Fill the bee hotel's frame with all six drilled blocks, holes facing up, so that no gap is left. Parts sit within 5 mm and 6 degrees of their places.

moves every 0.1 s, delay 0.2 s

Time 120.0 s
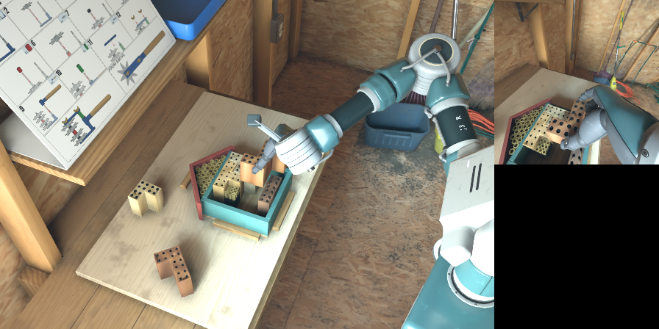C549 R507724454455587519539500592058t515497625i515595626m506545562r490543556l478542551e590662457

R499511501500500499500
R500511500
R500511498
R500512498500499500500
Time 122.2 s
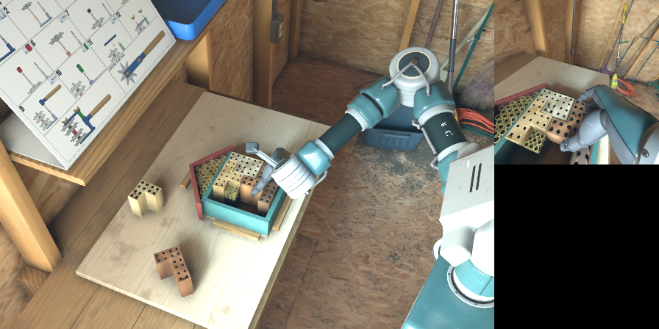C549 R507745455456588519539500592063t515494624i515598625m506545562r490543556l478542551e584671458

Ri500502500m500499502r500499502l500499501
Ri500502500m500499506r500498504l500498503
Rt500499500i500502500r500497505l501498506
Rm500500506r500499506l501499503
Rm500500506l501498503
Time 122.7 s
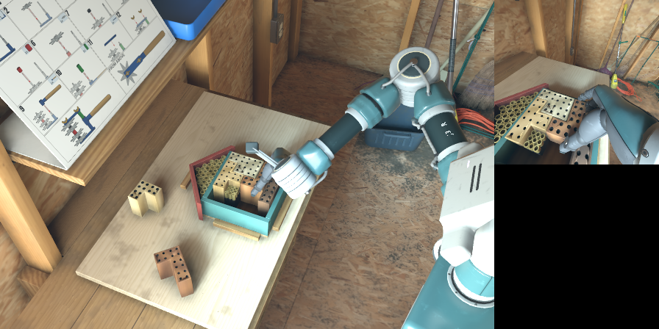C549 R507745455456588519539500592065t515492624i515601625m506544566r490542558l478541553e584671458

Rm500500505r500500504l501499503
Rr500500502
R500497499m500500502r500500502
R500493499r500500502l500500501
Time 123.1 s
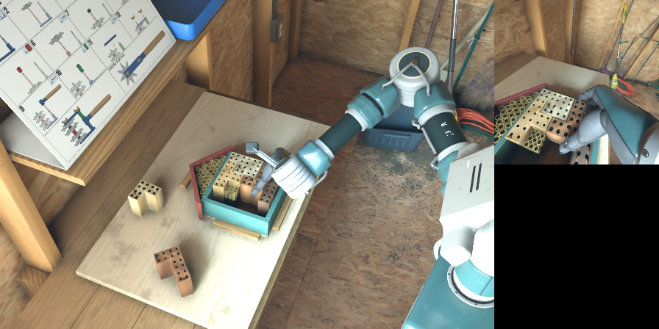C549 R507745455456588519539500592066t515491624i515602625m506544573r490541564l479539558e584671458

R501485499l500500501
R501476498
R500471498
R500471498
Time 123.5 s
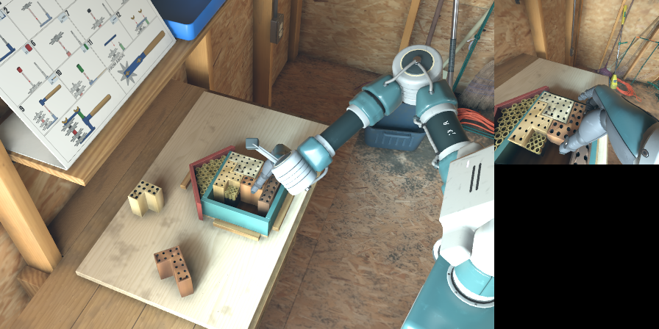C549 R507741455456588519539500592066t515491624i515602625m506544574r490541566l479539559e585669458

R500477499
R500485499
R500491499
hold
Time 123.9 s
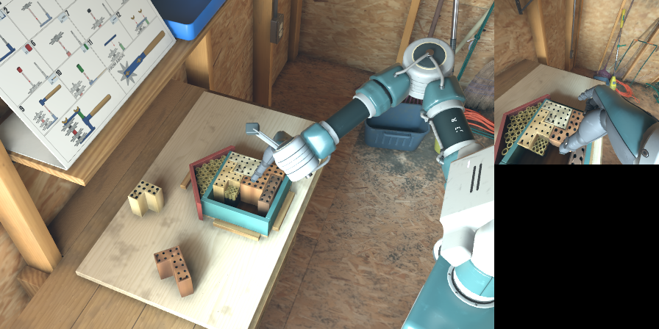C549 R507730455456588519539500592066t515491624i515602625m506544574r490541566l479539559e588665457

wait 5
R500500498
hold
hold
hold
B503497500
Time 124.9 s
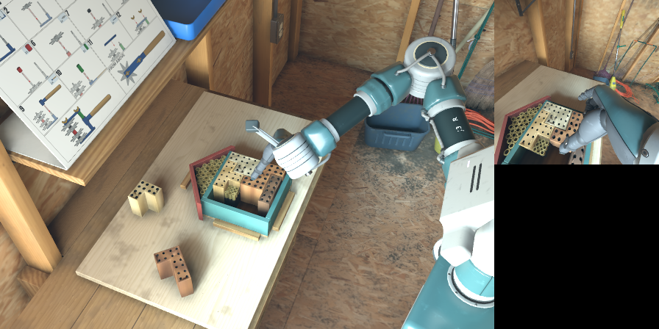C549 R507729455456588519539500592066t515491624i515602625m506544574r490541566l479539559e589664457

B513489500
B526479500
B535471500
B538468500
B533472500
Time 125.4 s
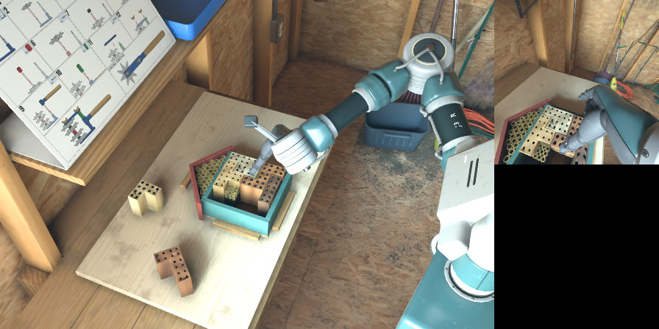C549 R506728460456588519539499592067t515491624i515602625m506544574r490541566l479539559e587664463

B522482500
R501496493
hold
hold
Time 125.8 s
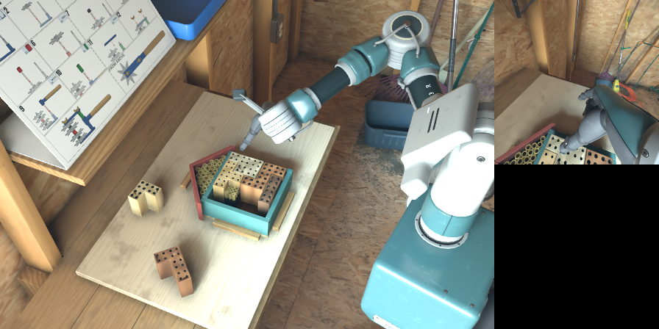C549 R500730480456588518539500592067t515491624i515602625m506544574r490541566l479539559e582664481

hold
hold
hold
hold
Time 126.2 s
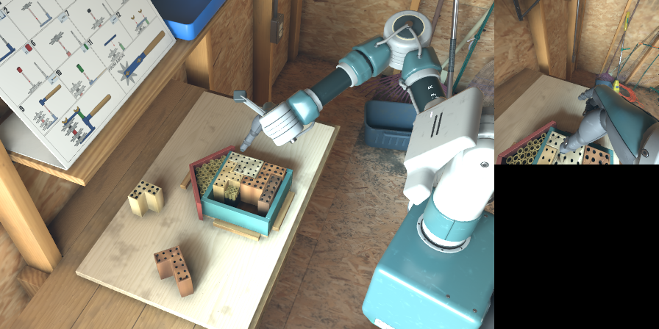C549 R501728477456588519539499592067t515491624i515602625m506544574r490541566l479539559e582664480

hold
R496499494t500502500i500498500
R489500490500501500500t500507500i500493500
R478501483500502501500t500510500
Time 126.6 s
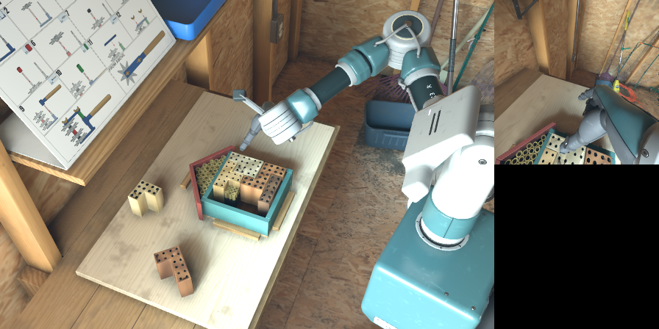C549 R501729478456588519539500592067t515491624i515602625m506544574r490541566l479539559e582664480

R468502476501503501500t500505500i500494500
R460501470501503501500t500504500i500495500
R456502466501503501500t500505501i500492501m500500499r500500499
R456503466500504501500t500502500i500498500m499500500r500499500
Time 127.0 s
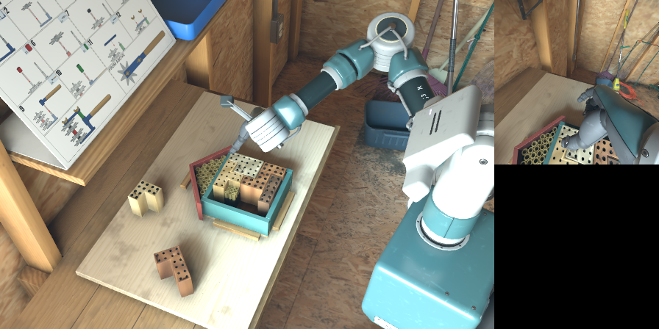C549 R492730472456588520541500591054t515500624i515595625m506544574r490541566l479539559e570664478

R456505467500504501500m499500500
R456509472500503501500m500500501
R456512476i500501500m501500500
R458513481501501501500r500501500
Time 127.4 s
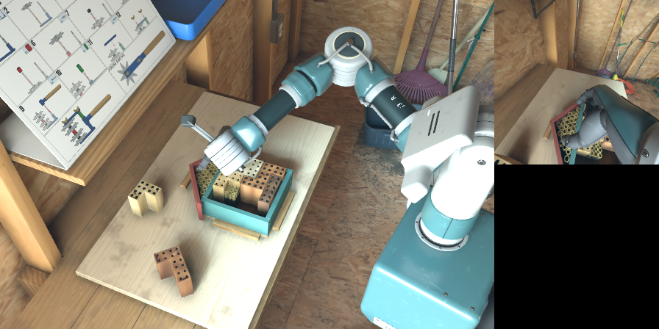C549 R473731459457587523546500589049t515503625i515590625m506544574r490540566l479539559e548666467

R459511485501500501500
R461507488
R462503489
R464500490
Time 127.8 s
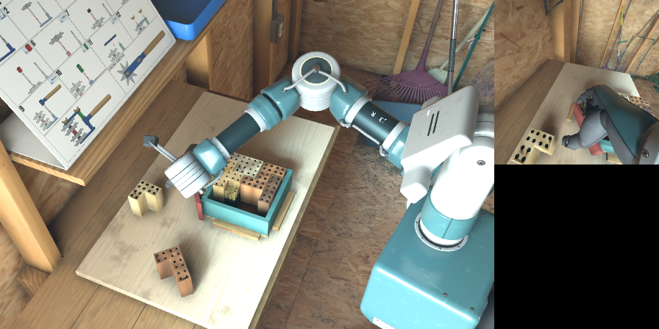C549 R455737451457587524548500588050t515502624i515591625m507544574r490540566l479539559e532672455

R466499490
R471499491e483517474
R478500492e488520480
R488501496e494516489
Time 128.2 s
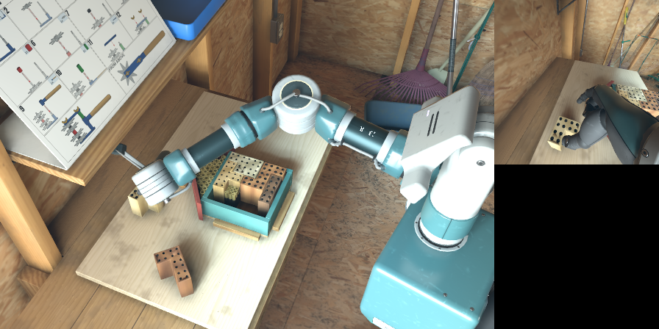C549 R439738447456587524548500588050t515502624i515591625m507544574r490541566l479539559e522677442

Re497511496
hold
R501500499e500506500
R500499499e500508500
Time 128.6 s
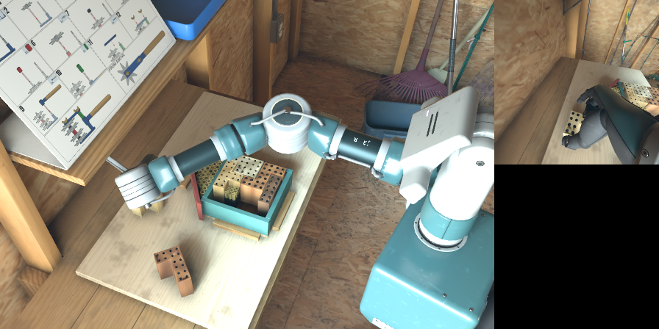C549 R432738445456587524548500588050t515502624i515591625m507544574r490541566l479539559e519683437

Re500508500
hold
hold
hold
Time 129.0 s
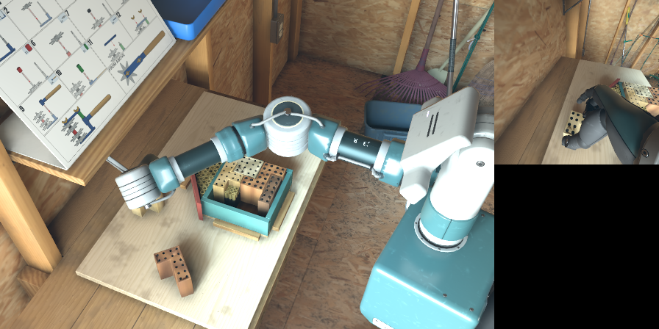C549 R432738445456587524547500588050t515502624i515591625m507544574r490541566l479539559e519685438

R501503499
R502507499499500500500
R502513499
R502517499e501520500
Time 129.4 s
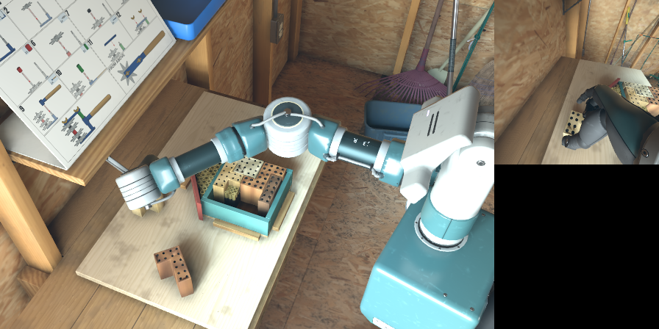C549 R433739445456587524547500588050t515502624i515591625m507544574r490541566l479539559e519685438

R502517499500500499500
R502514500
R500507499
hold
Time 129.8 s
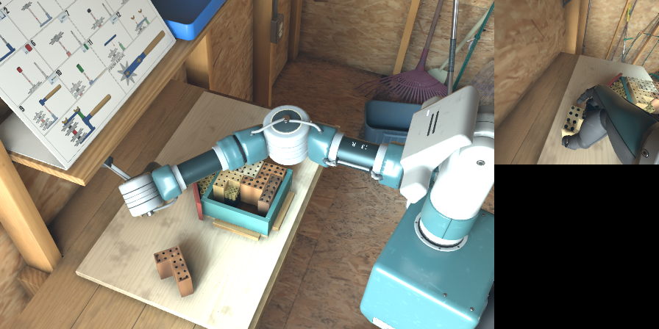C549 R433745446457587523548500588050t515502624i515591625m507544574r490541566l479539559e519691438

R501500499
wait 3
Rt500503500i500496500
Rt500505500i500494500
Ri500494500
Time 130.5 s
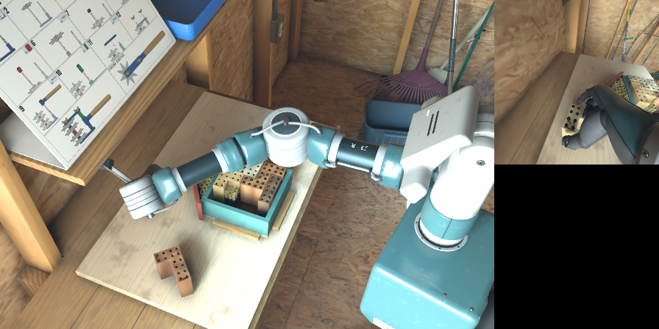C549 R433747445457587523547500588050t515502624i515591625m507544574r490541566l479539559e519692438

Rt500505500i500494500
Rt500504500i500494500
Rt500504500i500495500
Rt500504500i500495500
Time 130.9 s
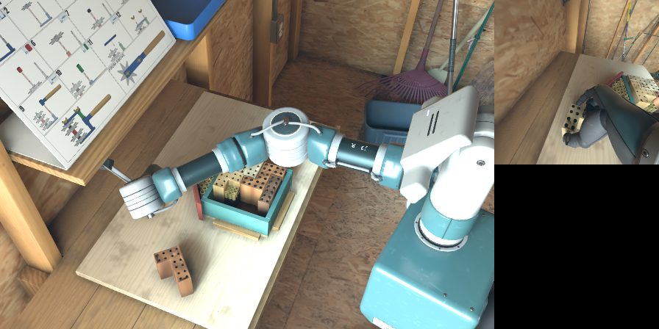C549 R433747445457587523547500588041t515508624i515583625m507544574r490541566l479539559e519692438

Rt500501500i500499500
Rt501512499i501488499m500500498r500500498l500500499
Rt502524497i503476496m500500497r500500497l500500497
Rt503532494i504469493m500500497l501500497
R501498499t502531494m500500497r500500497
R501496499t502534493i503468491m500500497r500500497l501501497
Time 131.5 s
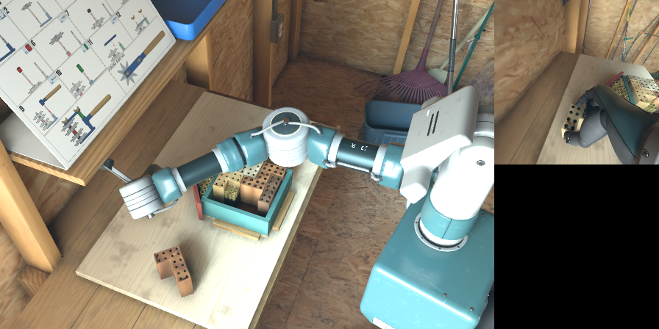C549 R433747445457587523547500588035t515511624i515579625m507544572r490540564l479539558e519692438

R502491498m500500497
R505487497t503533493m500500497r500500497
R511484495m500500497r500500497l500500498
R518483492
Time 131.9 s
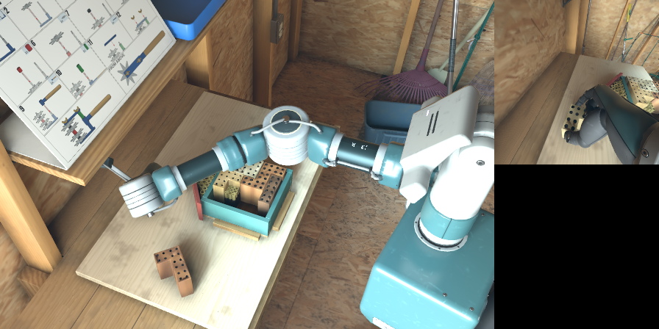C549 R433745445457587523547500588035t515511624i515579625m507544568r490540561l479540554e519692438

R526485488m500500497r500501497l500501498
R531486486
R532483486
R530480487500500500500m500501498r499501499l500501499e510474513
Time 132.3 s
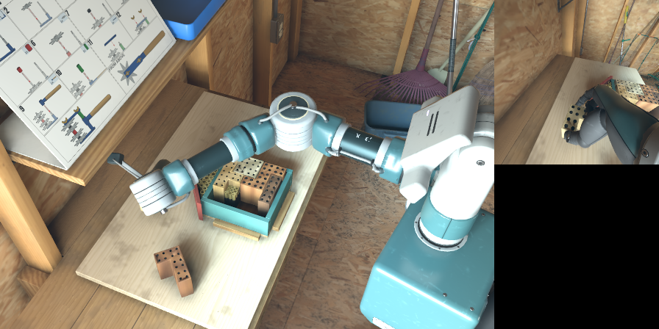C549 R442739442456587523547500588035t515511624i515579625m507544565r491541558l479540552e523688444

R525474490500498500500e510459509
R520469492500496500500e512455507
R517471495500492499500r500501499e515466510
R516476498500489499500e518481516
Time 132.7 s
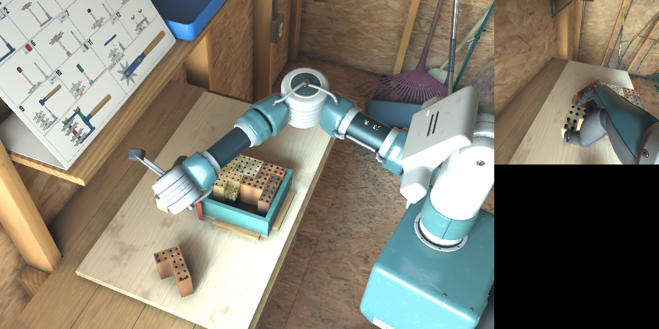C549 R453729437455587522545501589035t515511624i515579625m507545563r490542557l478542551e528677450

R517485499500485499500e521494522
R518492499500483500500
R519497499500481500500
R519498499500481500500
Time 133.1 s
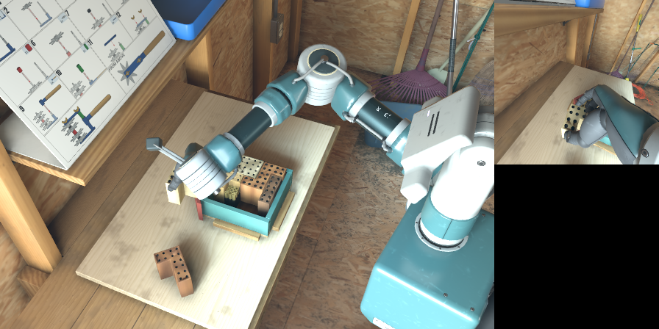C549 R460721436453587514528500596035t515511624i515579625m507545563r490543556l478542551e535668457

R520499499500481499500
R519499499500482499500
R519500499500482500500
R519500498500481500500
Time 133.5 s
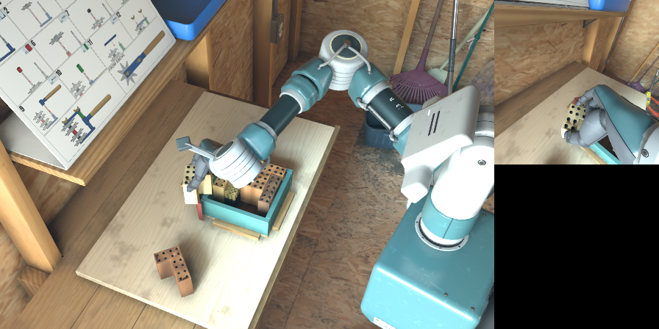C549 R468720436451587500501500600035t515511624i515579625m507545563r490543556l478542551e547666467

R519499498500481500500
R519499499499481500500
R519500499500481500500
R519500499500481500500
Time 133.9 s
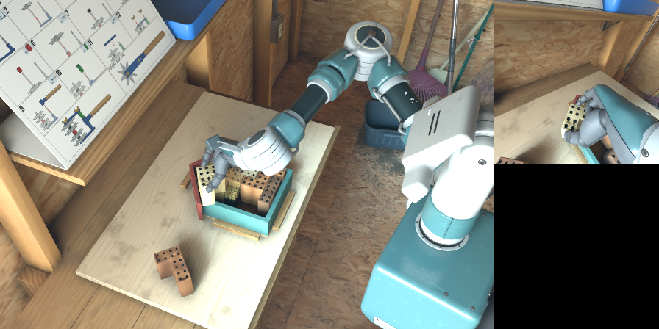C549 R476720435452587487474500597035t515511624i515579625m507545563r490543556l478542551e561666475

R518499498500481500500
R518499498500482500500
R518500498500482500500
R518500499500481499500
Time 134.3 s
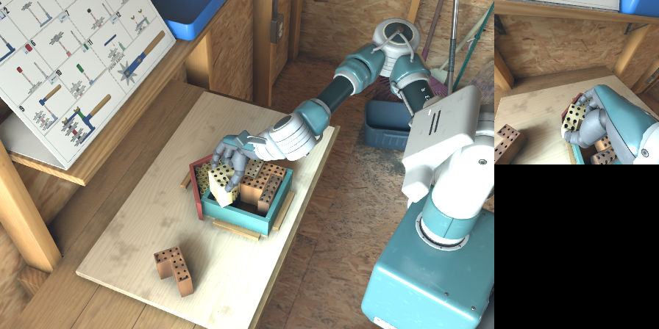C549 R484720435458587474448500586035t515511624i515579625m507545563r490543556l478542551e577669481

R518500499500481499500
R518499498500481500500
R518499498500482500500e535504501
R517499498500482500500e531503499
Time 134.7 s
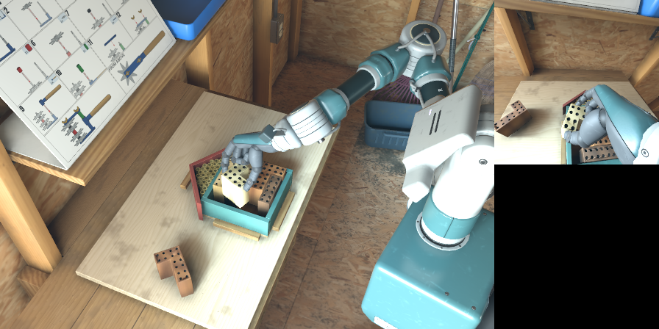C549 R492721434467587464427501569035t515511624i515579625m507545563r490543556l478542551e592672483

R515500498500484501500e528505499
R513502498500486501500
R510504498500489500500
R507506498500492499500
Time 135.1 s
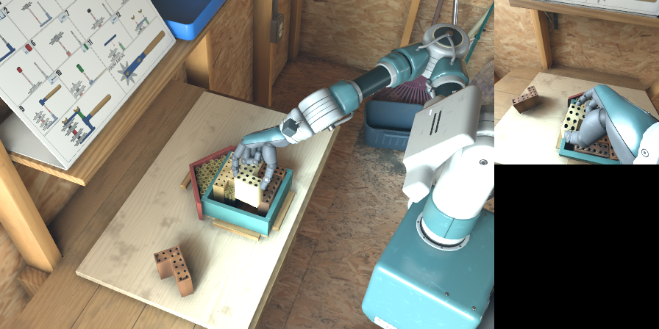C549 R499721434476587457413500549035t515511624i515579625m507545563r490543556l478542551e604674483

R504505499
R502504499500498500500
R501502498
R501501498
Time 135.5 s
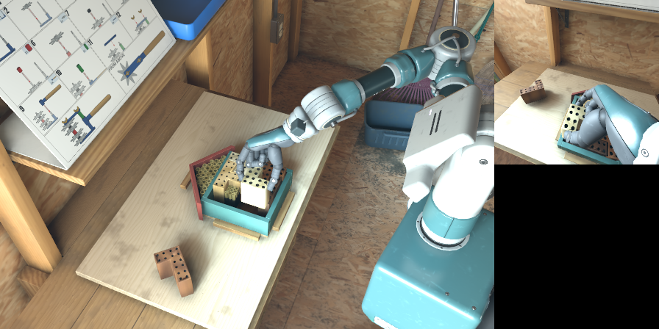C549 R502723434481587455408501540035t515511624i515579625m507545563r490543556l478542551e609676483

hold
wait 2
R499503499
R499507500501501500500
R499510500
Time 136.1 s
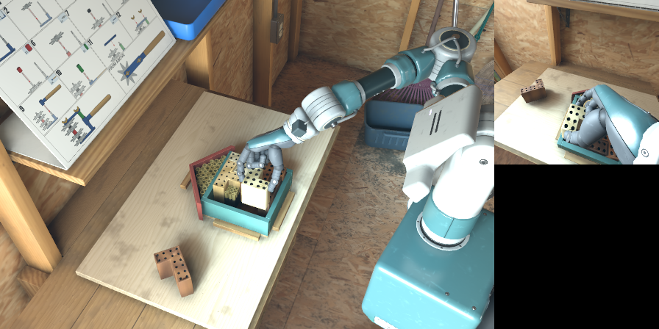C549 R502723434481587454408501540035t515511624i515579625m507545563r490543556l478542551e609676483

R500511499
R500511499
R501511498
R501510499
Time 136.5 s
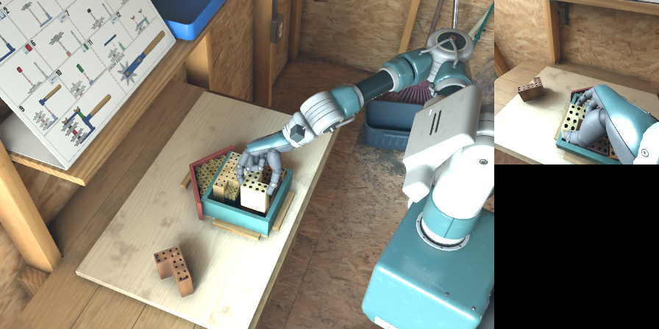C549 R502727434481587455409500540035t515511624i515579625m507545563r490543556l478542551e608677483

R501510498t504533493
R500507499
hold
hold
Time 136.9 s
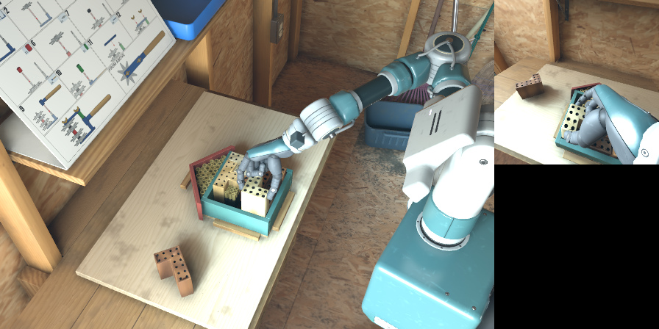C549 R502732434480587455409500540035t515511624i515579625m507545563r490543556l478542551e608679483

R500500498
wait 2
R501505498
R501511498
R501519498500499500500
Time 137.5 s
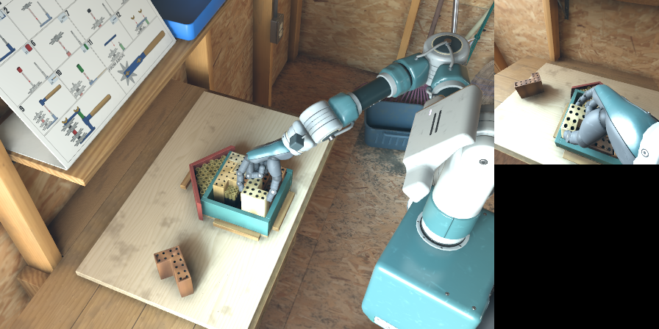C549 R502733434480587455409500540035t516511625i515579625m507545563r490543556l478542551e608680483

R501523498
R501522498e499506501
R501516498
R501509498
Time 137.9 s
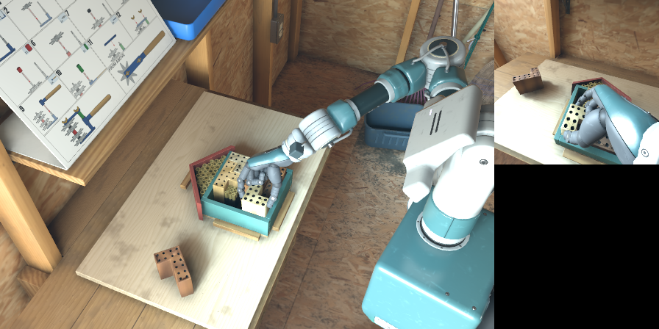C549 R502740434481587455408500539035t516511624i515579625m507545563r490543556l478542551e607683483

R501504499
R500501499
R500501499501500500500
hold
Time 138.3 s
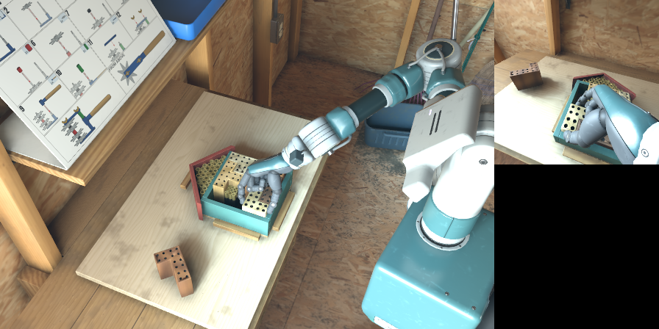C549 R502745434481587455408500539035t516511624i515579625m507545563r490543556l478542551e606684484

hold
R500501498t501525496i503476495
Rt500509499i501492499
Rt500499500i500501500
Rt500499500
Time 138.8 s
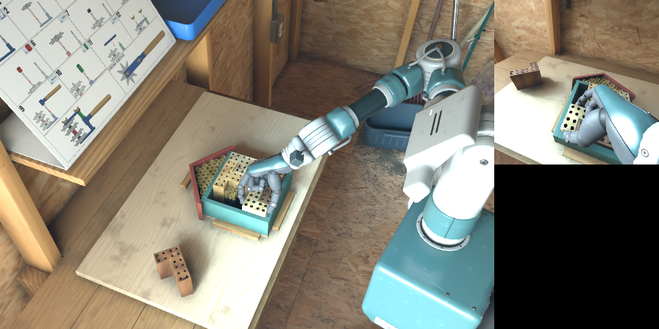C549 R502745434481587455408500539036t516511625i516579625m507545563r490543556l478542551e606684484

Rt500498500i500501500
Rt500498500i500502500
Rt500495500i500505500m500500502r500499501l500499501
Rt499494500i500507500m500499506r500497503l501498503
Rt498495500i500505500m500498507r500498506l500498505
Rt498498500m500499507
Rt499501500m500500506r500500503
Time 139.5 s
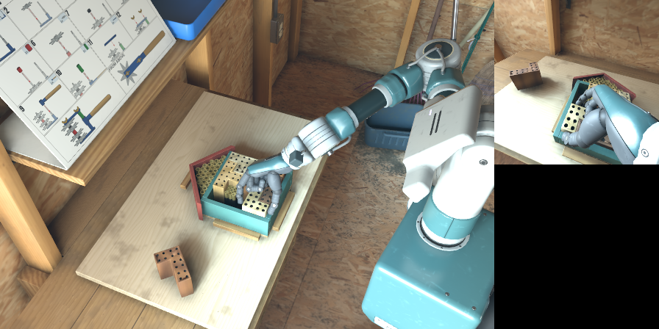C549 R502745434481587455408500539044t517506624i515585625m507544565r490541557l478541552e606684484

Rt500502500r500500502l500500502
Rt500502500r500500502
Rr500500502l501500502
R500499499r500500502
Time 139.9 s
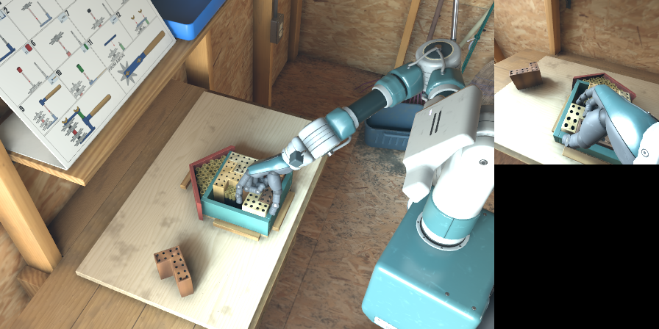C549 R502745434481587455408500539046t515505624i515588625m507543573r490540563l478539557e606684484

R500495499r500500502l501500502
R500489499r500500502
R500480498
R500473498
R500471498
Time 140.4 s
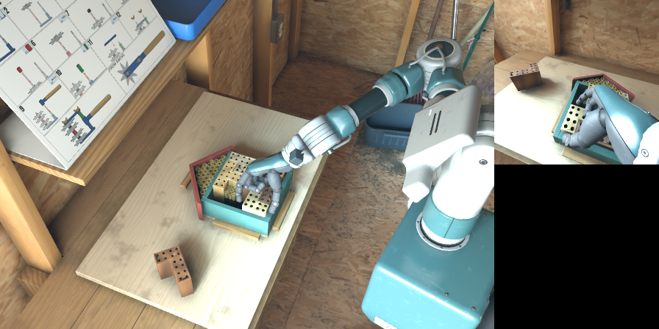C549 R502743434481587455408500539045t515505624i515588625m507544574r490540565l479539559e606683484

R501474498
R500481498
R500488498
R500494498
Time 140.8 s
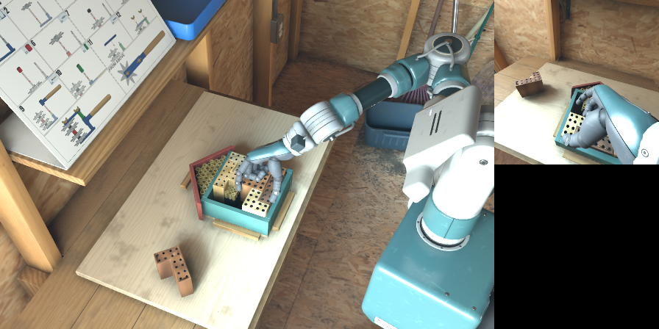C549 R502732434481587456408500539045t515506624i515588625m507544574r490540566l479539559e608679483

hold
hold
R500500499
B500500501
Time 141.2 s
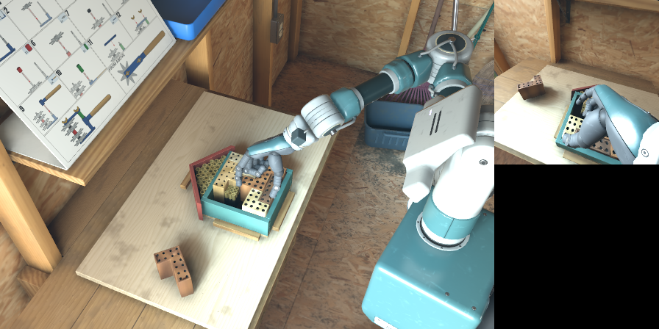C549 R502729434481587456408500539045t515506624i515588625m507544574r490540566l479539559e609678483

B503494511
B508483529
B513472547
B516466556
B517467555
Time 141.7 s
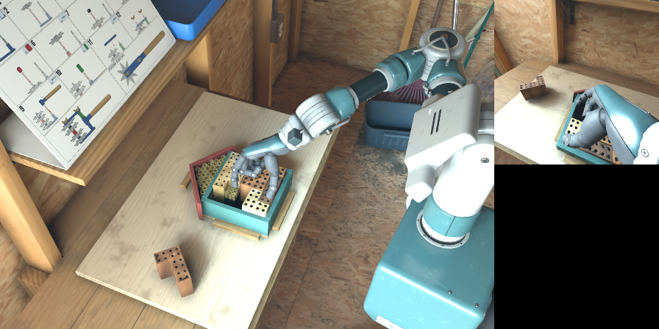C549 R499729433483588455406500534045t515506624i515588625m507544574r490540566l479539559e605678487

R500500497500500500500 B514473545
R500499495 B508484527
hold
hold
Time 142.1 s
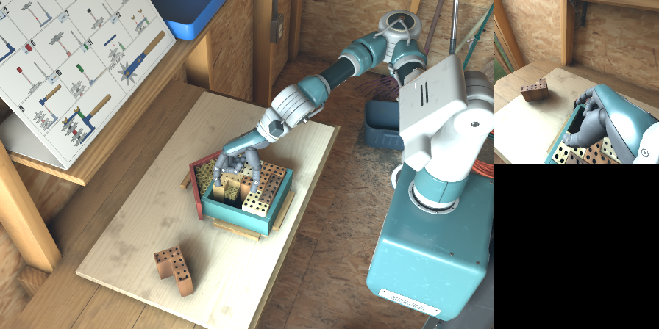C549 R490729436490587452402500520045t515506624i515588625m507544574r490540566l479539559e586678503

hold
hold
hold
hold
